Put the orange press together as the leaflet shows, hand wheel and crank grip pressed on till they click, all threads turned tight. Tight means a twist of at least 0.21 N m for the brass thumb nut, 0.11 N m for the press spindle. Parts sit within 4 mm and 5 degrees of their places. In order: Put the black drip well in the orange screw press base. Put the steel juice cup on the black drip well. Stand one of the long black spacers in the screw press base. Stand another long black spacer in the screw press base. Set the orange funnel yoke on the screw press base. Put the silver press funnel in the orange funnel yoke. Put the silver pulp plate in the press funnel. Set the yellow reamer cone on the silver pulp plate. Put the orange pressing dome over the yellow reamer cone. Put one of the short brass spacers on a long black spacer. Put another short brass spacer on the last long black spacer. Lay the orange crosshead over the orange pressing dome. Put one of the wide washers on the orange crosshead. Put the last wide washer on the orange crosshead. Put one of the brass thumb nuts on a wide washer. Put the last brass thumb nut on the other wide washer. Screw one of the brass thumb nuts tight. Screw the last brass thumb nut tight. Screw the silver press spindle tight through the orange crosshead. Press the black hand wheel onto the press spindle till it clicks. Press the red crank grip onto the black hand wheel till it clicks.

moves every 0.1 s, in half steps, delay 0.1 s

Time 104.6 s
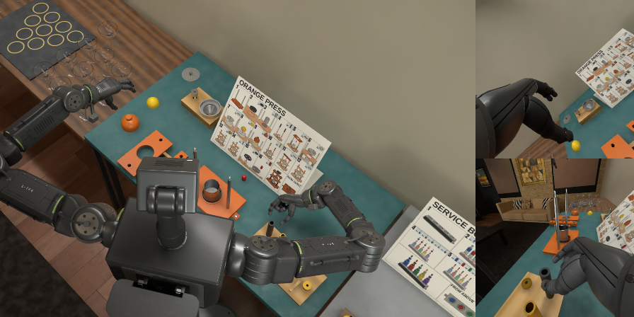C559 R551873420452571448426500567024t513514604i512564605m505537562r491534556l482533550e598804365 L425810493531591529433542439067t513501605i520421605m506421605r491466555l482467550e352779403

R483546483
R487540485
R489528489
hold
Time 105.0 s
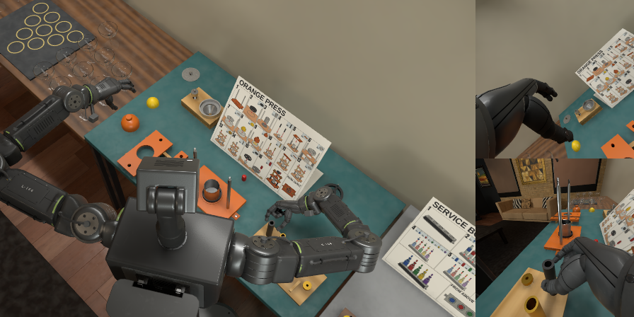C559 R549880418452571448426500567024t513514604i512564605m505537562r491534556l482533550e597807366 L425810493531591529433542439067t513501605i520421605m506421605r491466555l482467550e352779403

hold
hold
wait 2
Rt500505500i500495500
hold
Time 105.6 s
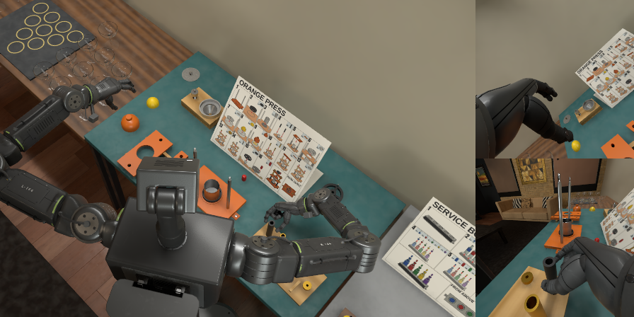C559 R548881417452571448426500567024t513514604i512564605m505537562r491534556l482533550e596808366 L425810493531591529433542439067t513501605i520421605m506421605r491466555l482467550e352779403

Rt500505500i500495500
Rt500504500i500495500
Rt500504500i500495500
Rt500504500i501495500
